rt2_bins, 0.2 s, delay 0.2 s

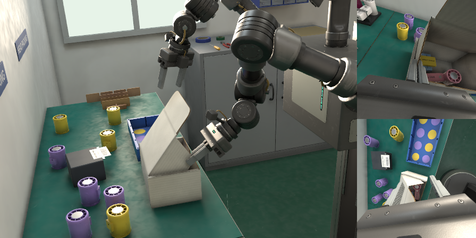R 544 -180 290, 26 -16 -95, -88 -44 -17, 67. L 550 79 134, 83 -1 -56, 0 -100 2, 2. Base. Camera 775 1085 697, -18 -91 -39, -97 22 -7

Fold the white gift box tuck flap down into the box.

0 144 138 135 141 139 103 99 128 128 128 128 128 128 248 128 128 128
